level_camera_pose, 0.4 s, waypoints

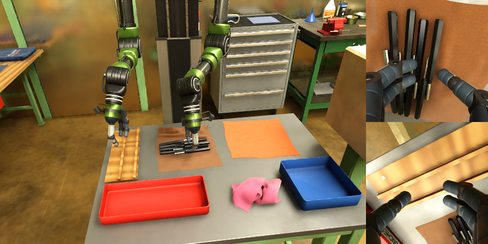R -268 607 845, 1 100 0, 25 0 97, 44, tips 0 -31 146, 12 30 147, -12 30 147. L 14 664 874, -1 99 12, 20 12 -97, 29, tips 0 24 146, 12 -22 147, -12 -23 146. Base. Camera 1560, -2 54 84, 100 4 0
R433652461501600500525500597044t500500500i500500500m500500500 L504666468499599512520512403029t500500500i500500500m500500500 B500500500

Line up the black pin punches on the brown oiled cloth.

L502666470499600510520510403041t500506500i500493500m500494500
